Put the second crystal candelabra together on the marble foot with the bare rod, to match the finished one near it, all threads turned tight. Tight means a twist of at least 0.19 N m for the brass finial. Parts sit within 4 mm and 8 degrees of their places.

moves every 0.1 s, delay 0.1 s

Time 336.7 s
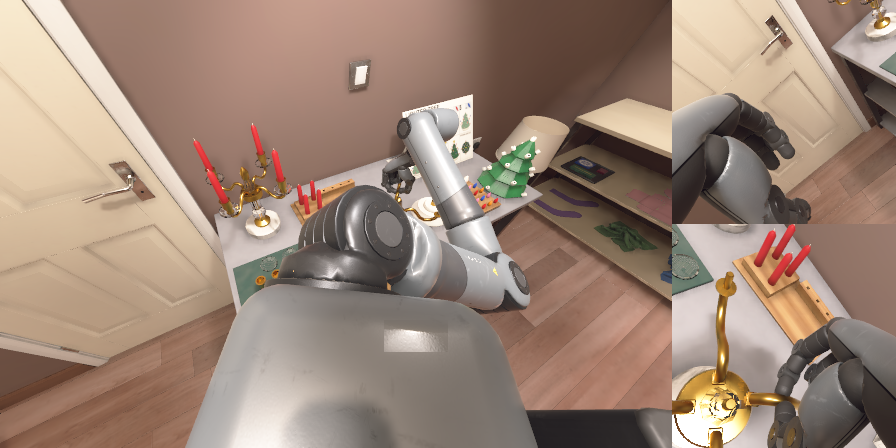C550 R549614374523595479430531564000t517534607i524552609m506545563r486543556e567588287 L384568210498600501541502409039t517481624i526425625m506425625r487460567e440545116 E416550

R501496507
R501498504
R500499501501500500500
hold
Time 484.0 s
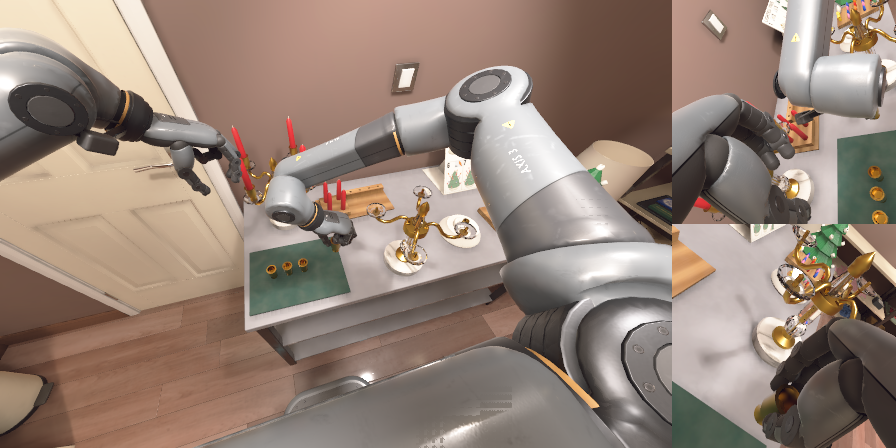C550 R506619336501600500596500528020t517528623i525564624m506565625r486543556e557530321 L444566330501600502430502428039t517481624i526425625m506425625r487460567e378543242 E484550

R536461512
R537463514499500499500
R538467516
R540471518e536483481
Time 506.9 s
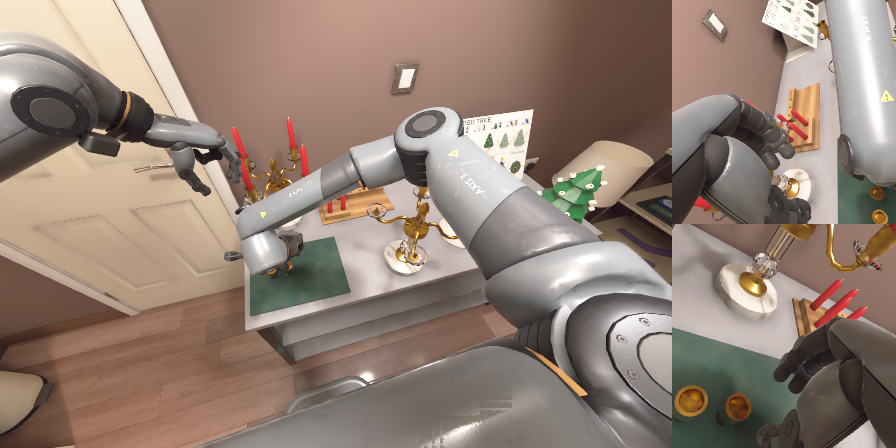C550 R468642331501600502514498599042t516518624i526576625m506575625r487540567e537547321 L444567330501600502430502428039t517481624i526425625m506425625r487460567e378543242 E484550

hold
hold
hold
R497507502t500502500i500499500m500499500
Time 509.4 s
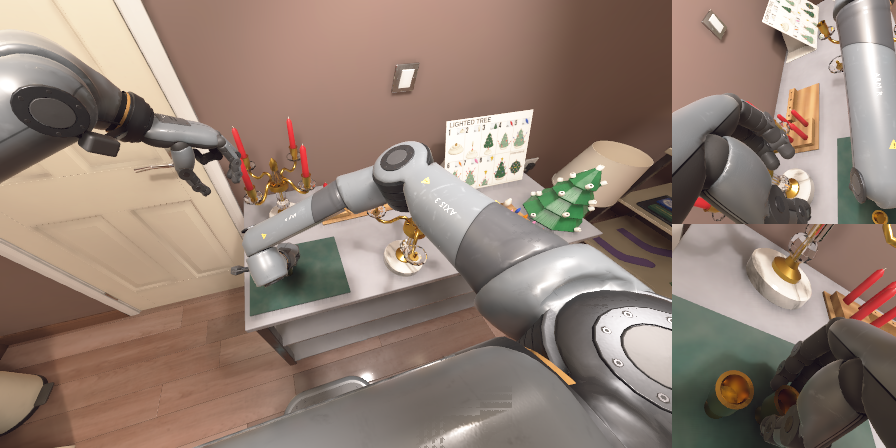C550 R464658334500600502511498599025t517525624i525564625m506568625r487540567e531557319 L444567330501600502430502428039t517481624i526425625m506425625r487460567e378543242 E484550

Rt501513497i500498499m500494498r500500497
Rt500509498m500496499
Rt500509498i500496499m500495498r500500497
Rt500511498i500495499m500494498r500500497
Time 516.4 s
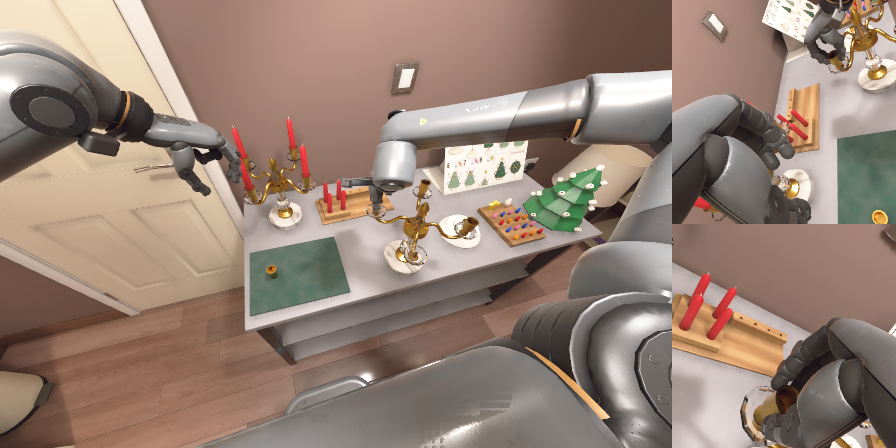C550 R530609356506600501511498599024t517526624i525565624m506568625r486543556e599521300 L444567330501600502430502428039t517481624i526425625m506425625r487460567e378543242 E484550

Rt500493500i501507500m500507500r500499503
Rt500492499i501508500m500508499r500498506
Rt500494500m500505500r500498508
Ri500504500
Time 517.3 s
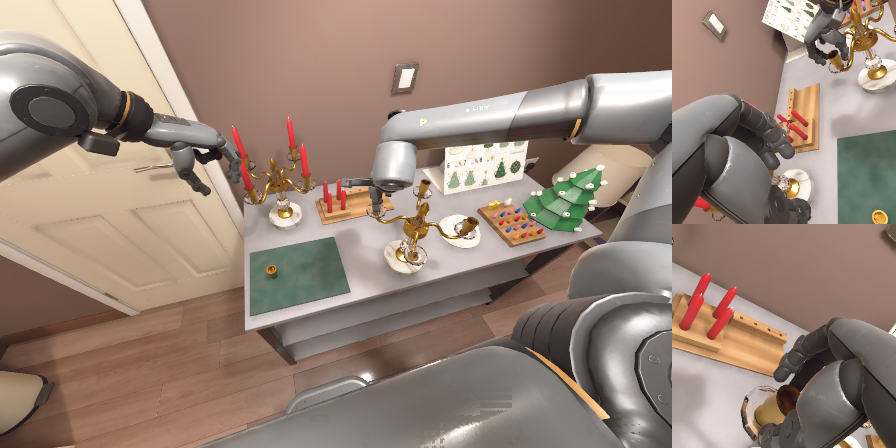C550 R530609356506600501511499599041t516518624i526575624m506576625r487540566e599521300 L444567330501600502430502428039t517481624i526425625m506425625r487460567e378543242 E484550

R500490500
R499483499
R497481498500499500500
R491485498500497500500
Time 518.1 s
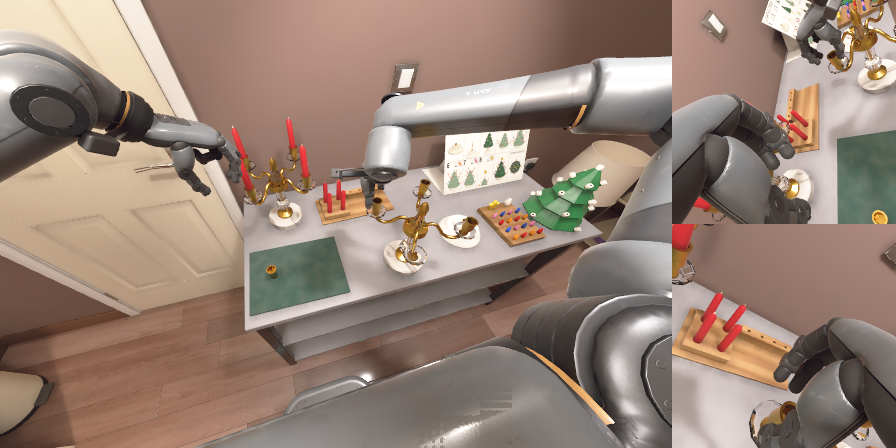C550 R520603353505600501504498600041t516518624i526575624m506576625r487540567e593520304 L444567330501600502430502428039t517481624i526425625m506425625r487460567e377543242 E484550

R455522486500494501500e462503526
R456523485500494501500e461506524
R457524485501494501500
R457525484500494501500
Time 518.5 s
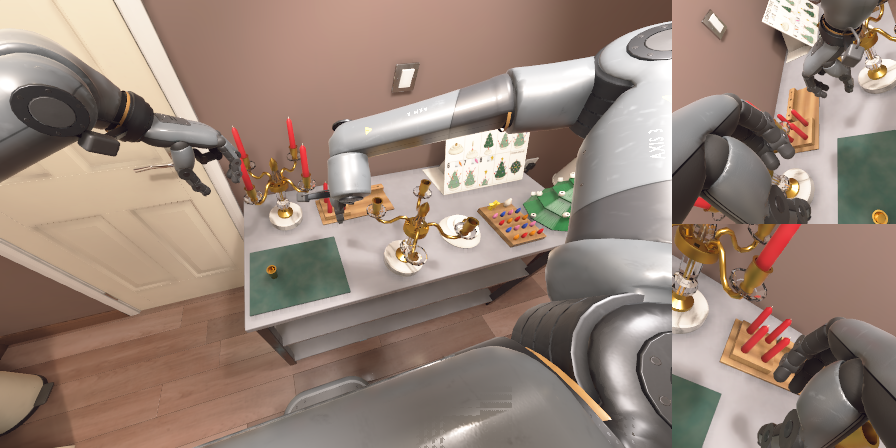C550 R501612348504600502495499600041t516518624i526575624m506576625r487540567e576523315 L444567330501600502430502428039t517481624i526425625m506425625r487460567e378543242 E484550

R457525484500494501500
R458525484500495502500
R458525483500495502500
R458525482500495501500
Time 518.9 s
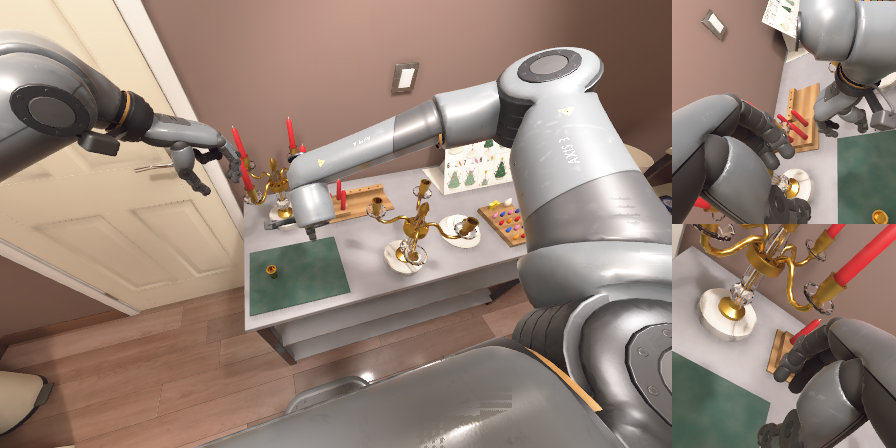C550 R482624341502600502487499599041t516518624i526575624m506576625r487540567e558531321 L444567330501600502430502428039t517481624i526425625m506425625r487460567e378543242 E484550

R459526482500494501500
R460527483500494502500
R462527485500494502500
R467525487500494501500
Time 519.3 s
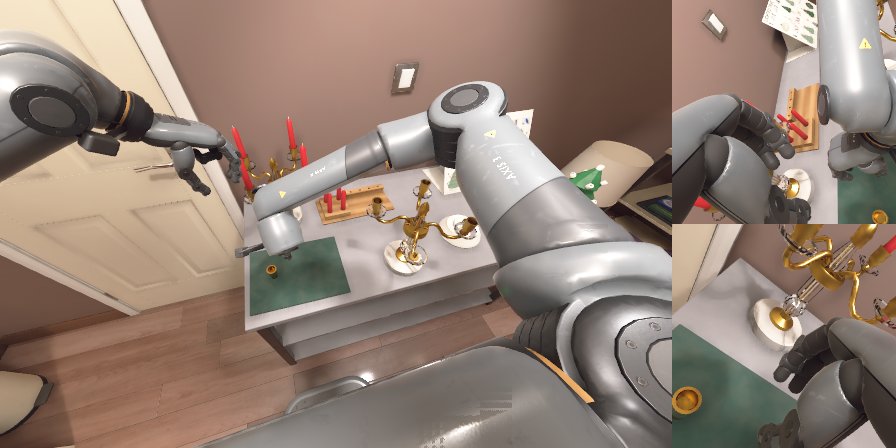C550 R464635333501600501479499598041t516518624i526575624m506575625r487540567e542541322 L444567330501600502430502428039t517481624i526425625m506425625r487460567e378543242 E484550

R478521492501495501500
R489515496501497501500
R496508498
hold
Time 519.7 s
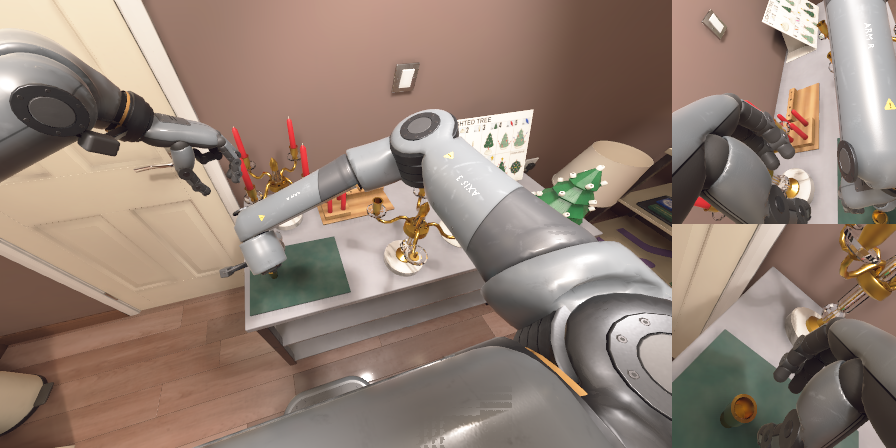C550 R455644330500600502473498596041t516518624i526575624m506575625r487540567e535547321 L444567330501600502430502428039t517481624i526425625m506425625r487460567e378543242 E484550

hold
hold
R496507500t500502500i500498500m500498500
R493515501t501506499m500497499
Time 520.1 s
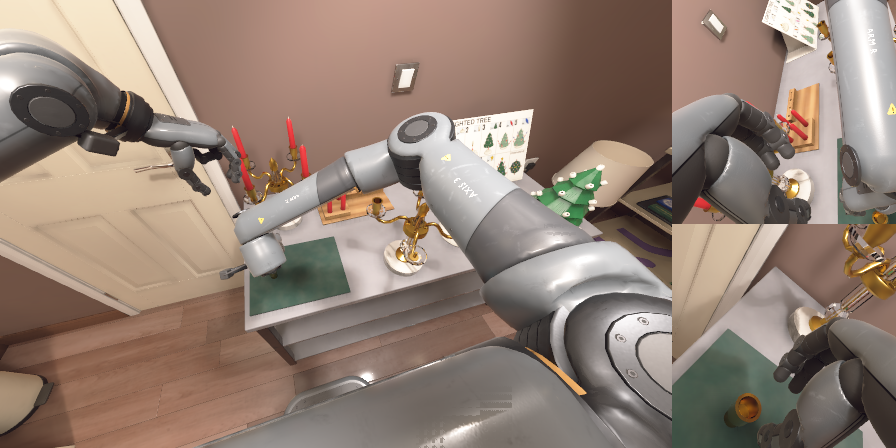C550 R455644330500600502473498596041t516518624i526575624m506575625r487540567e534548321 L444567330501600502430502428039t517481624i526425625m506425625r487460567e378543242 E484550

R492520500t500502500i500499500m500498500
R493521500t500504499i500499500m500498499
R496520500t500499500m500500501
R498517500t500499500
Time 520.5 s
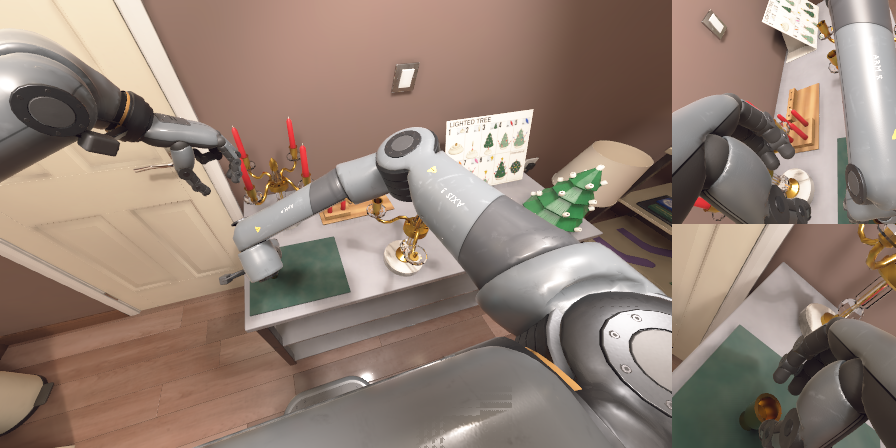C550 R452653330500600502473498596034t517522623i526574624m506573624r487540567e530554319 L444567330501600502430502428039t517481624i526425625m506425625r487460567e378543242 E484550

R499513500
R500510500
R500506500m500500499
hold
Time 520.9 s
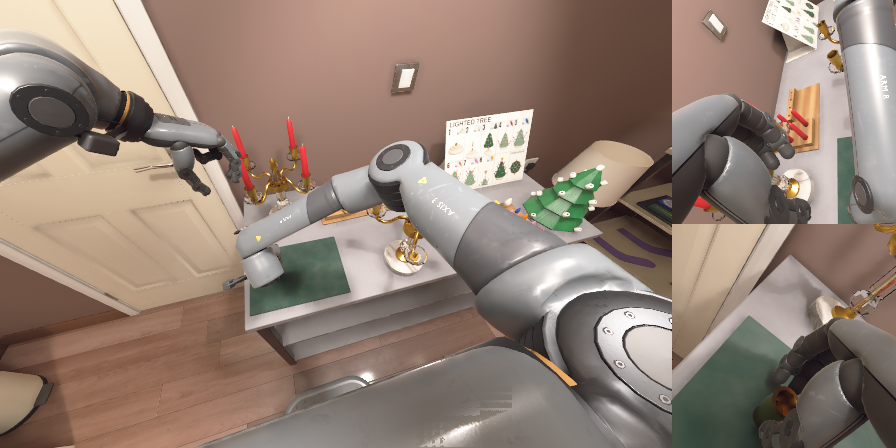C550 R451658330500600502473498596036t517521623i526573624m506573625r487540567e529557318 L444567330501600502430502428039t517481624i526425625m506425625r487460567e378543242 E484550

hold
hold
Rt500504500i500496500m500496500
hold
Rt500504500i500496500m500496500
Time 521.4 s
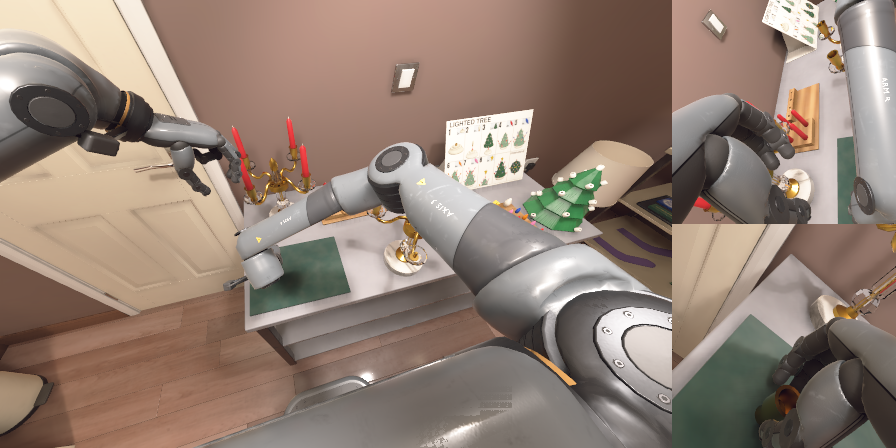C550 R451658330500600502473498596030t517524623i526570624m506570624r487540567e529557318 L444567330501600502430502428039t517481624i526425625m506425625r487460567e378543242 E484550

Rt500504500i500496500m500496500
Ri500496500m500496500
Rt500503500i500496500m500496500
Rt500499500i500496500m500501500
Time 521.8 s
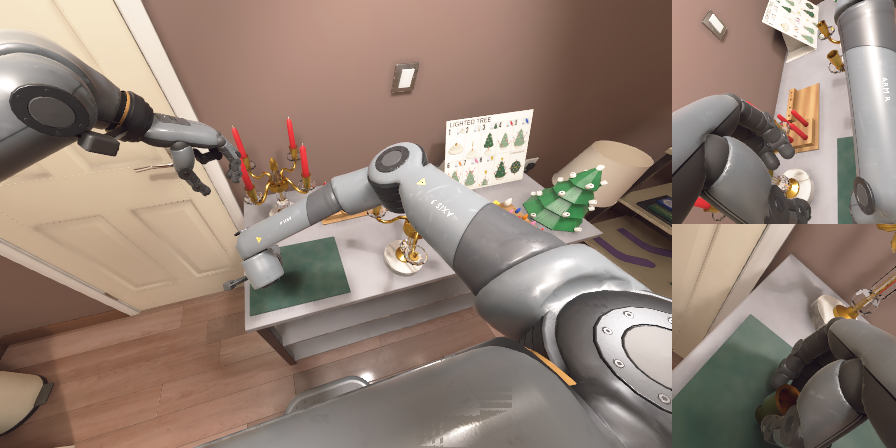C550 R451658330500600502473498596024t517526624i525566624m506567625r487540567e529557318 L444567330501600502430502428039t517481624i526425625m506425625r487460567e378543242 E484550

Ri500496500m500501500
Rt500501500i500501500m500499500
Rt501508498i500499499m500496499r500500499
Rt501510498i500498499m500495499r500500497
hold
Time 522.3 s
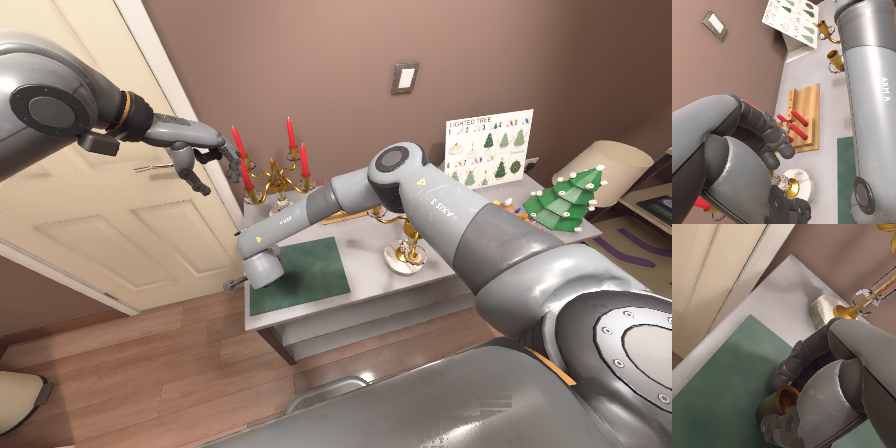C550 R451658330500600502473498596022t517527623i525565624m506567625r487540566e529557318 L444567330501600502430502428039t517481624i526425625m506425625r487460567e378543242 E484550

Rt500508498i500496499m500494498r500500497
Rt500510498i500495499m500493498r500500497
Rt500511498r500500497
Rt501512497i500495499m500493497r500500497
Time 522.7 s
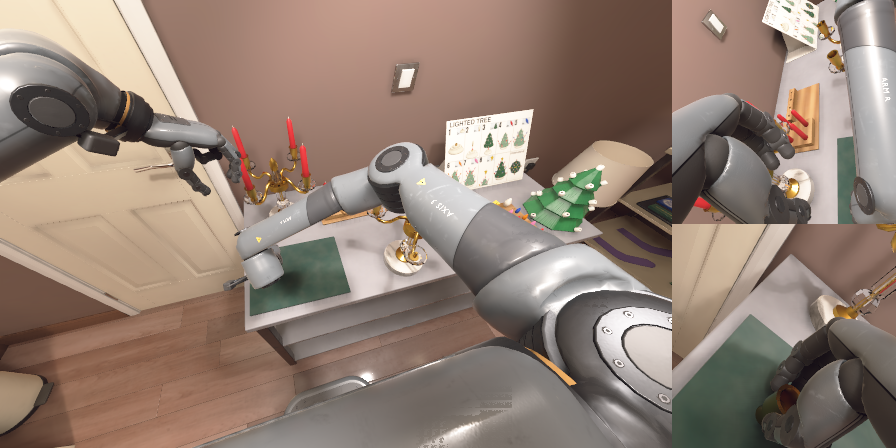C550 R451658330500600502473498596021t517528623i525564624m506566625r487540562e529557318 L444567330501600502430502428039t517481624i526425625m506425625r487460567e378543242 E484550

Rt501513497i500495499m500492497r500500497
R501498500t501514497i500494499
R500494500t501514496r500501497
R501487500500502500500m500491497
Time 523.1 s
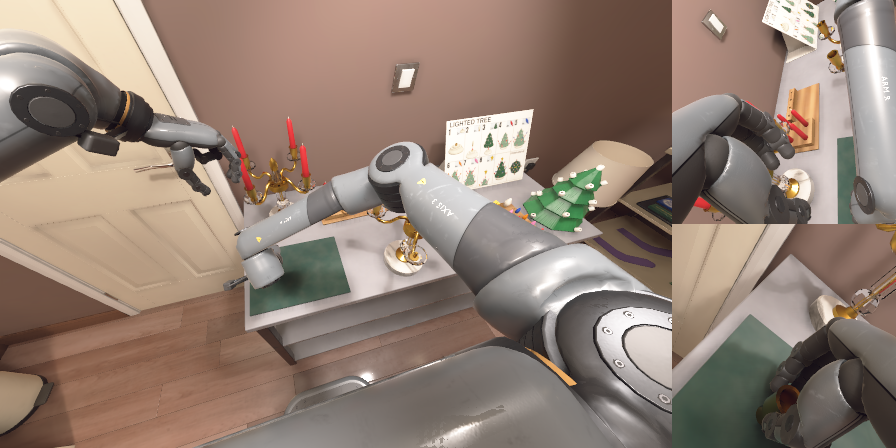C550 R452657330500600502473498596020t517528623i525563624m506566624r487541558e529556318 L444567330501600502430502428039t517481624i526425625m506425625r487460567e378543242 E484550

R503480499500505500500
R508477498500510501500t501515496i500494498r500501499
R516479497500515501500r500502499
R523481496500517500500t501517495i499493497m500490496
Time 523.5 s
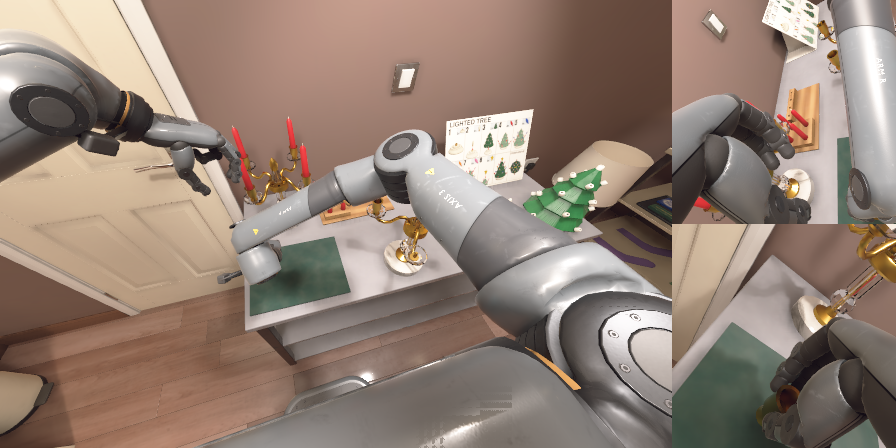C550 R455648330499600502487497599020t517528623i525563624m506566625r486542557e532551320 L444567330501600502430502428039t517481624i526425625m506425625r487460567e378543242 E484550

R528481494500517500500
R531481494500518500500
R533481494500518500500
R534481494500518499500
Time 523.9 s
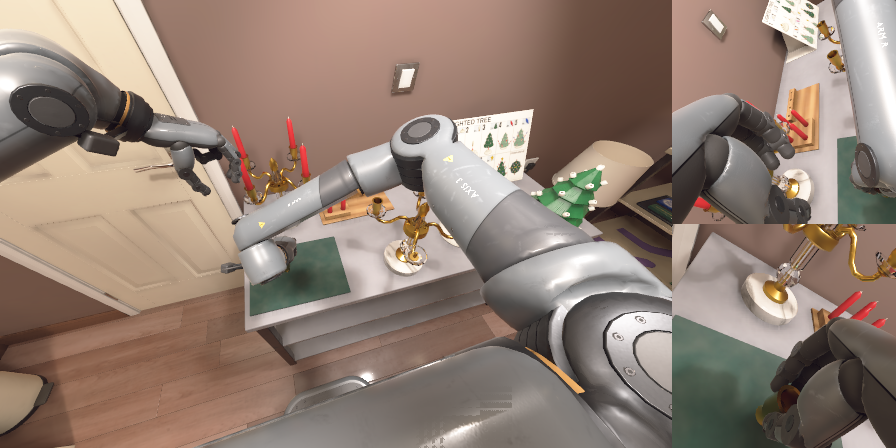C550 R468640327499600503513497599020t516528623i525563624m506566625r486543556e538546321 L444567330501600502430502428039t517481624i526425625m506425625r487460567e378543242 E484550

R535480493500518499500
R535479493500518500500
R536479493500518500500
R536479493499518499500
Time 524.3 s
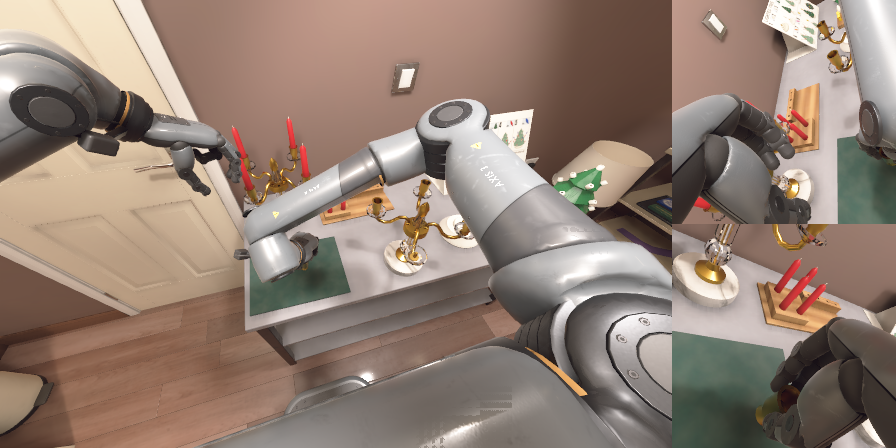C550 R483631324499600504539497592020t516528623i525563624m506566625r486543556e547542322 L444567330501600502430502428039t517481624i526425625m506425625r487460567e378543242 E484550

R536478493500518499500
R536478493500518500500
R537478493500518500500
R537477494500518499500
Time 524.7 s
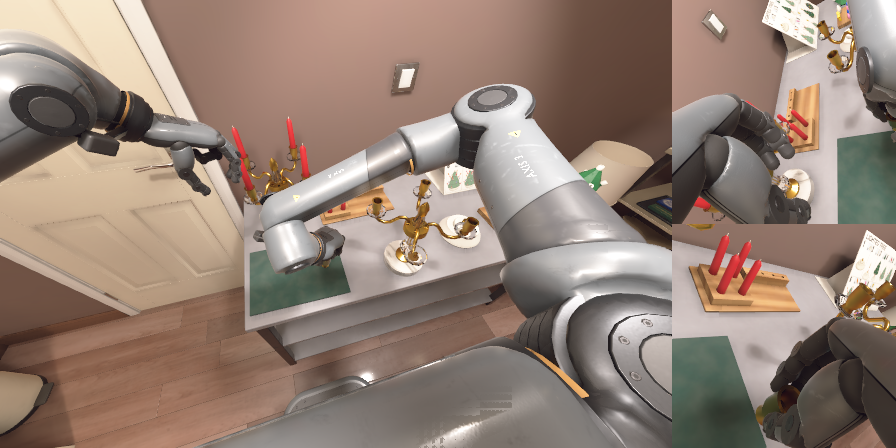C550 R499621321499600504562497579020t516528623i525563624m506566625r486543556e559537322 L444567330501600502430502428039t517481624i526425625m506425625r487460567e378543242 E484550

R537477494500518499500e524479493
R537478493500518499500e524475491
R537478493500518499500e524471488
R538479494500518499500e528476486
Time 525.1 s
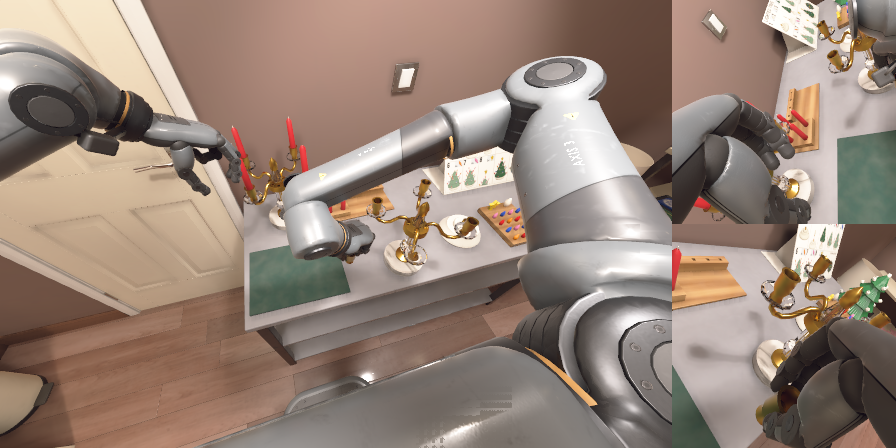C550 R515611318501600504580497559020t516528623i525563624m506566625r486543556e570527318 L444566330501600502430502428039t517481624i526425625m506425625r487460567e378543242 E484550

R539479494500518500500
R541481494500518500500
R543484495500518499500
R544488496500517499500
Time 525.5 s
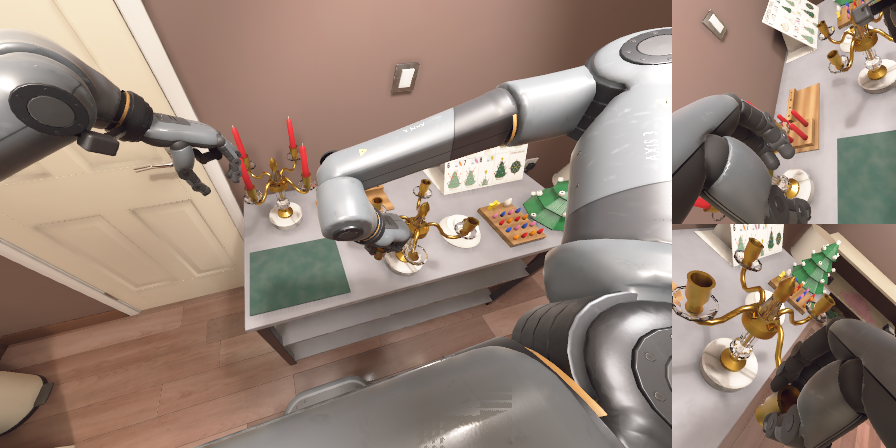C550 R532603316502600505593497536020t516528623i525563624m506566625r486543556e586522309 L444566330501600502430502428039t517481624i526425625m506425625r487460567e377543242 E484550

R545492496500517499500
R540497497499514499500
R530501498499509499500
R518502499500505499500
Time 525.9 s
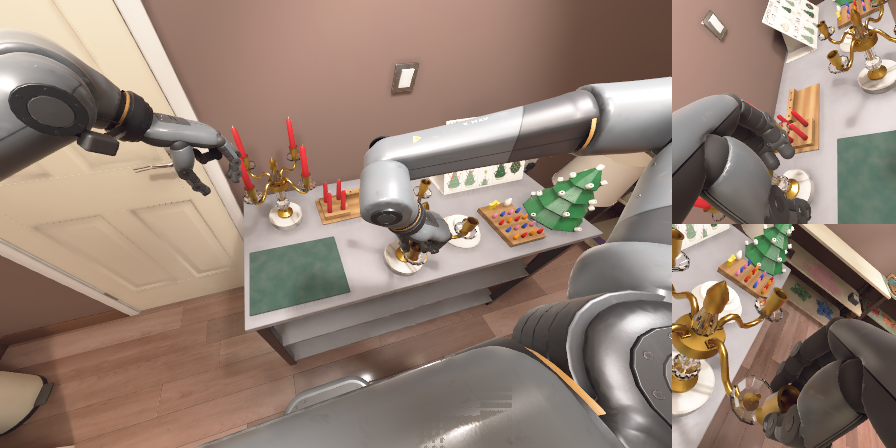C550 R549601315503600504599496517020t516528623i525563624m506566625r486543556e601522298 L444566330501600502430502428039t517481624i526425625m506425625r487460567e377543242 E484550

R507501500
R501500500500501500500
R499499500
hold
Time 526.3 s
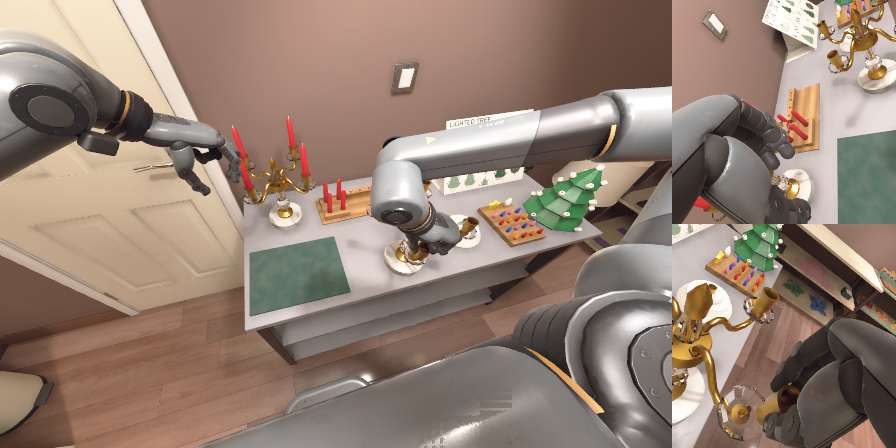C550 R551602314503600504599496514020t516528623i525563624m506566625r486543556e603522296 L444567330501600502430502428039t517481624i526425625m506425625r487460567e378543242 E484550

R500500501
R500500504499500499500
R499500506
R498501506499500499500
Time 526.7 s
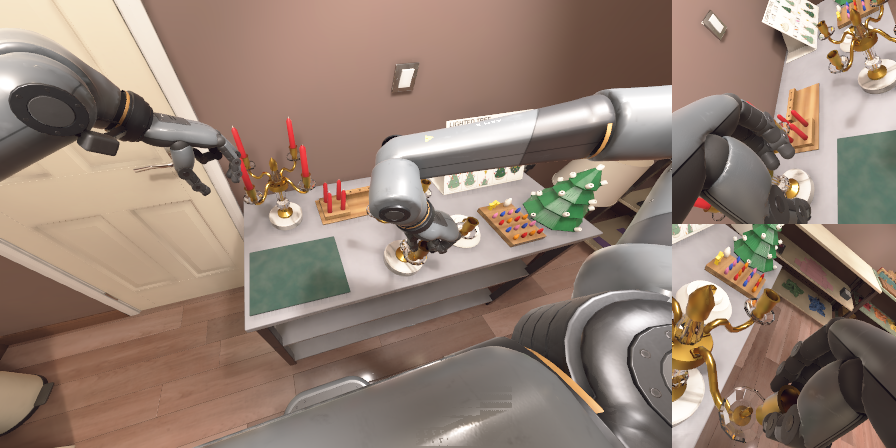C550 R551602316504600503599496515020t516528623i525563624m506566625r486543556e602523297 L444566330501600502430502428039t517481624i526425625m506425625r487460567e377543242 E484550

R499501505499500499500
R500501505
R500501505499500500500
R500502504
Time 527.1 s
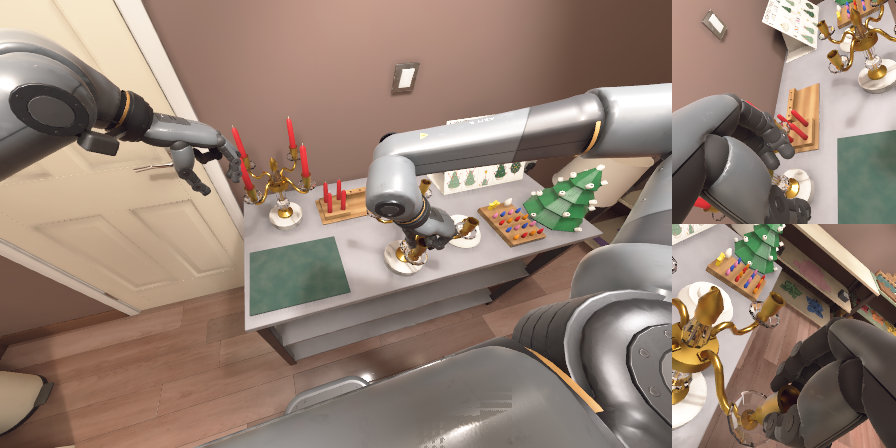C550 R551602318505600501599495515020t516528623i525563624m506566625r486543556e601523298 L444566330501600502430502428039t517481624i526425625m506425625r487460567e378543242 E484550

R500503502
R500504501
R500504500
R500503500
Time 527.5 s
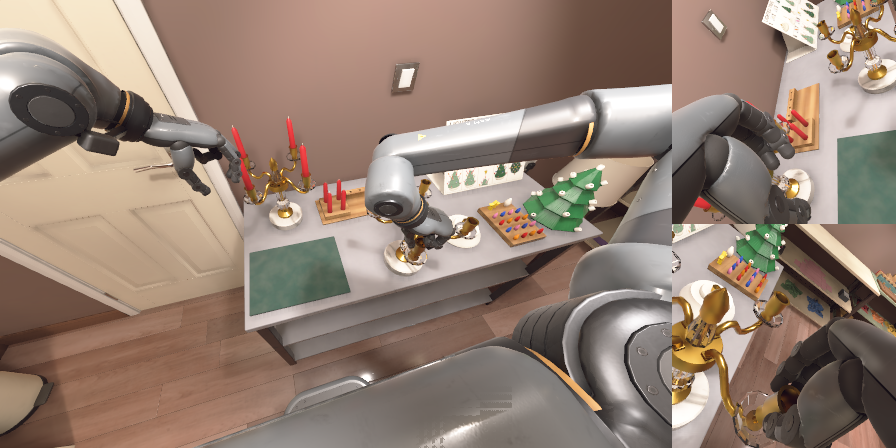C550 R551604319505600501599495515020t516528623i525563624m506566625r486543556e601523299 L444566330501600502430502428039t517481624i526425625m506425625r487460567e378543242 E484550

R500503500t503517495i500494499m500489496
R500504500
R500505500e495499503
R500505500
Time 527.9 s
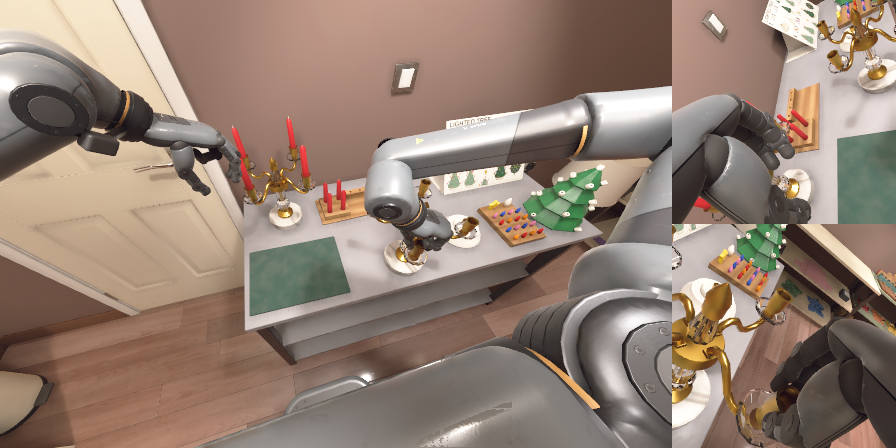C550 R551606319505600501599495515020t518528623i525563624m506566625r486543556e600524300 L444567330501600502430502428039t517481624i526425625m506425625r487460567e377543242 E484550

R500505500
R500505499
R500505500
R500504500
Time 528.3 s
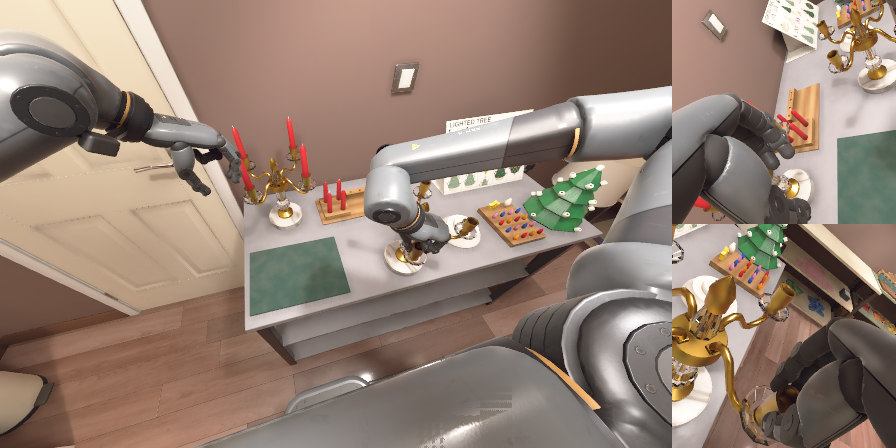C550 R551609319505600501599495515020t518528623i525563624m506566625r486543556e599524301 L444567330501600502430502428039t517481624i526425625m506425625r487460567e377543242 E484550

R500500500
R500499500t500517495
hold
hold
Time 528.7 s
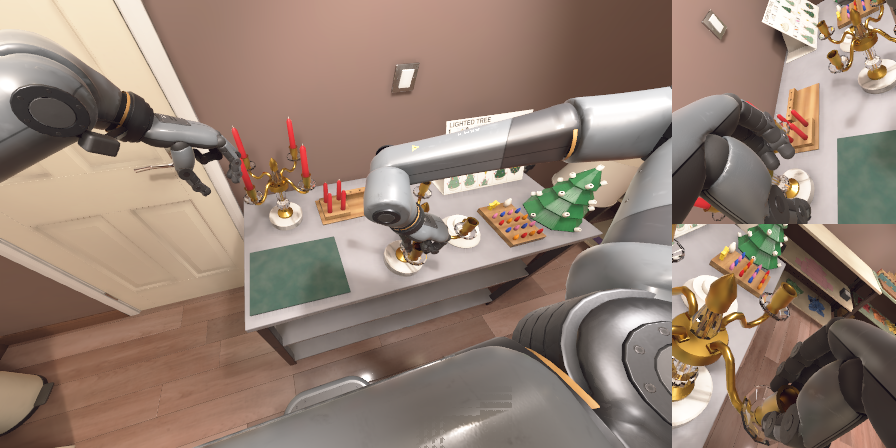C550 R551609319505600501599495515020t517528623i525563624m506566625r486543556e599524301 L444567330501600502430502428039t517481624i526425625m506425625r487460567e378543242 E484550

hold
hold
Rt501516496
Rt501508498i500497499m500495498
Rt500500499i500501500m500500501
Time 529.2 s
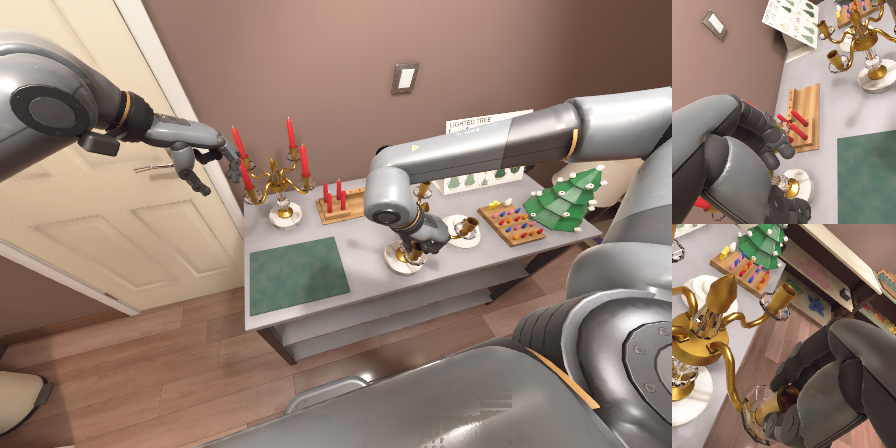C550 R551609319505600501599495515020t517528623i525563624m506566625r486543556e599524301 L444567330501600502430502428039t517481624i526425625m506425625r487460567e378543242 E484550

Rt500499500m500501500
Rt500499500i500502500m500502500
Rt500499500i500502500m500502499
Rt500497500i500504500m500503500
Rt500493500i501508500m500506500r500498504
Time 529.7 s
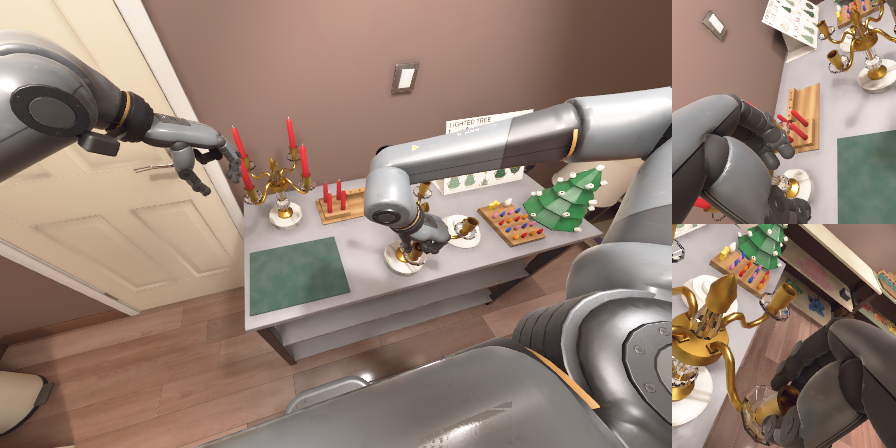C550 R551609319505600501599495515025t517526623i525566624m506569625r486543556e599524301 L444567330501600502430502428039t517481624i526425625m506425625r487460567e378543242 E484550

Rt500494500m500505500r500497506
Rr500498507
Rt500499500i500502500r500499506
Rr500500505
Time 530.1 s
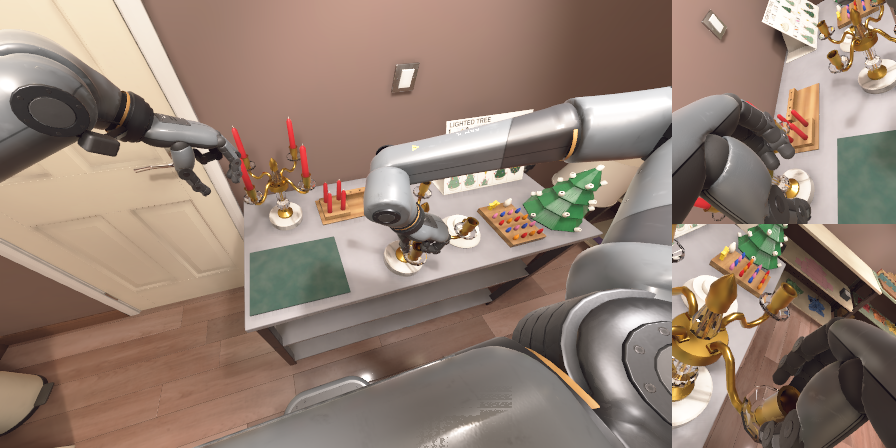C550 R551609319505600501599495515037t517520623i526573624m506574625r487541563e599524301 L444567330501600502430502428039t517481624i526425625m506425625r487460567e378543242 E484550

hold
R500495500
R500487500
R500480500
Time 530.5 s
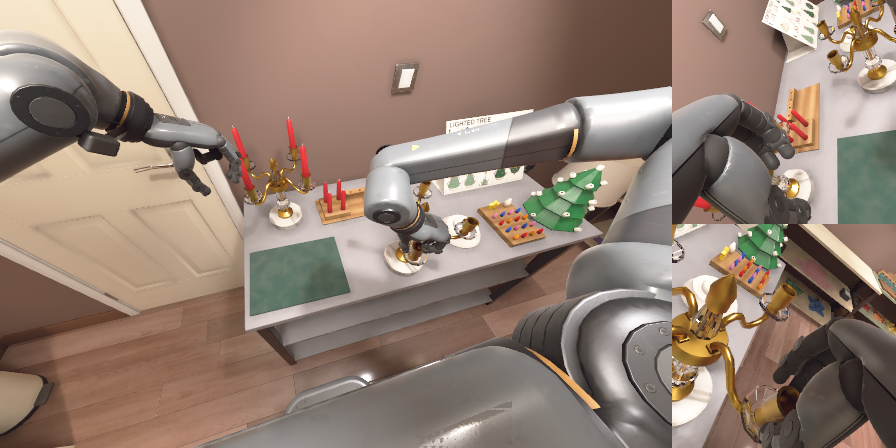C550 R551607319505600501599495515038t516520623i526573624m506574625r487541566e600523299 L444567330501600502430502428039t517481624i526425625m506425625r487460567e378543242 E484550

R500475500
R500469500500500499500
R500463500
R500466500
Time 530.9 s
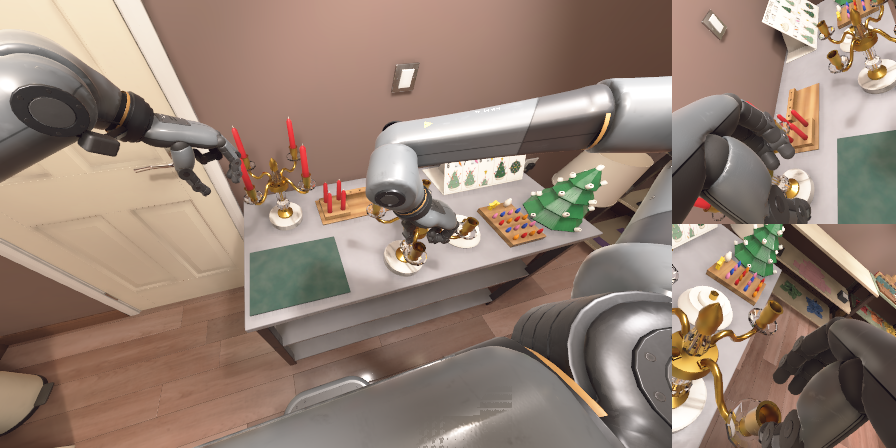C550 R550595319505600501599494515038t516520623i526573624m506574625r487541566e602520295 L444567330501600502430502428039t517481624i526425625m506425625r487460567e377543242 E484550

R500474499
R500485499
R500494500
hold
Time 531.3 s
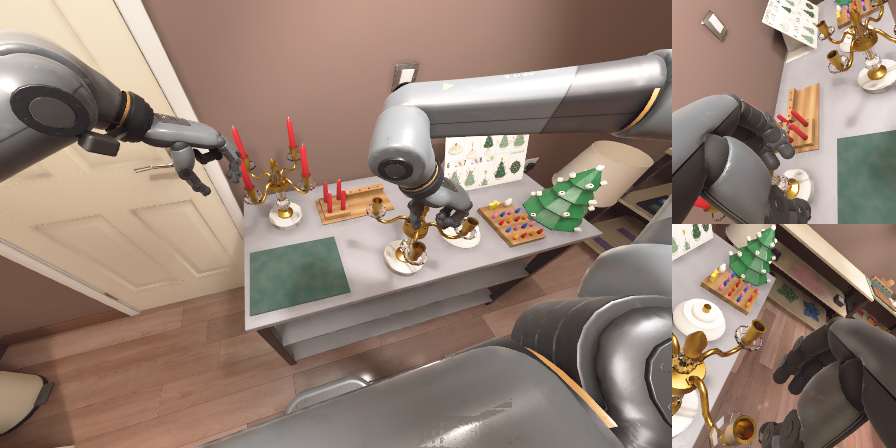C550 R550585319505600501599494515038t516520623i526573624m506574625r487541566e604518293 L444567330501600502430502428039t517481624i526425625m506425625r487460567e377543242 E484550

R500500500
hold
B499500497
B498500489
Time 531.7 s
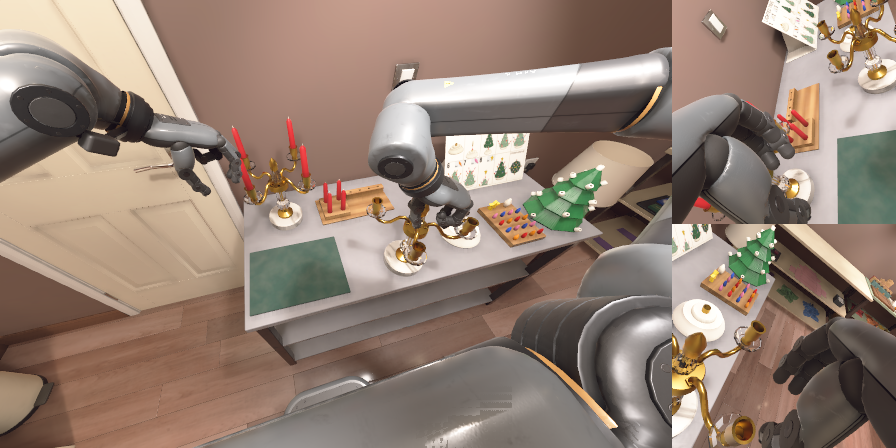C550 R550585319506600501599494515038t516520623i526573624m506574625r487541566e604518293 L444567330501600502430502428039t517481624i526425625m506425625r487460567e378543242 E484550

B496500477
R502500499 B494500464
L503499500 B493500453
R503500499 B491501445
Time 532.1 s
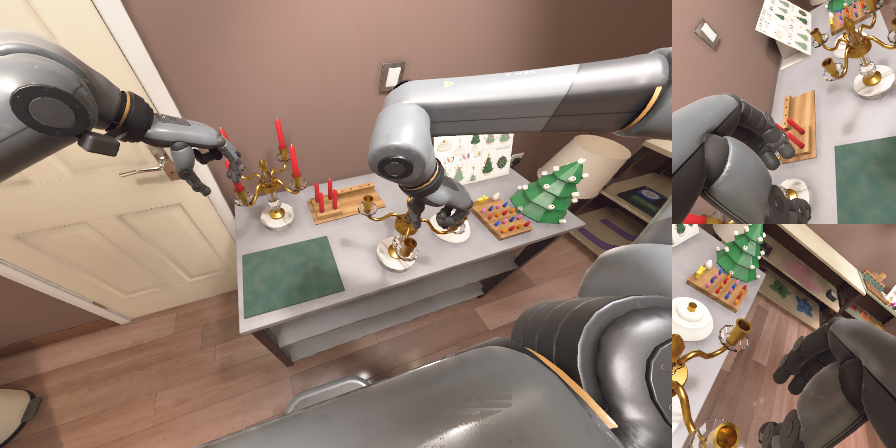C550 R551585319506600501599494515038t516520623i526573624m506574625r487541566e606518290 L444567330501600502430502428039t517481624i526425625m506425625r487460567e379543244 E484550

L502500500 B489501438
B488501432
B488501427
B487501423
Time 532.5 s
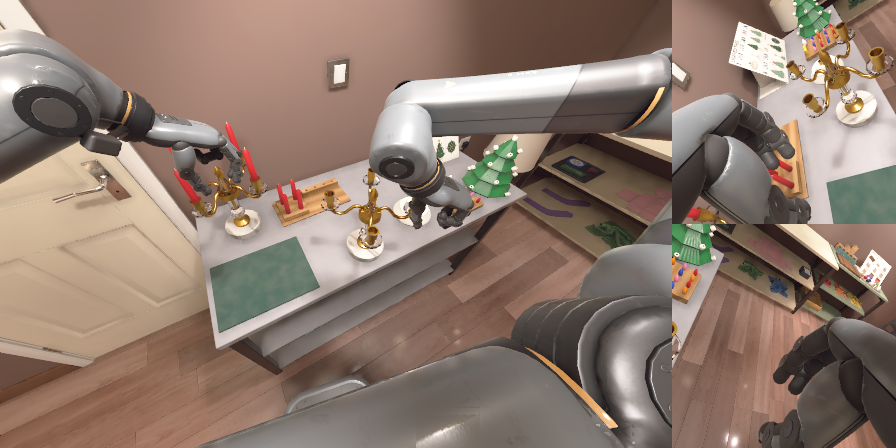C550 R551585319506600501599494515038t516520623i526573624m506574625r487541566e606518289 L444567330501600502430502428039t517481624i526425625m506425625r487460567e379543245 E484550

B487501422
B486501421
B486501422
L500499499 B487501426
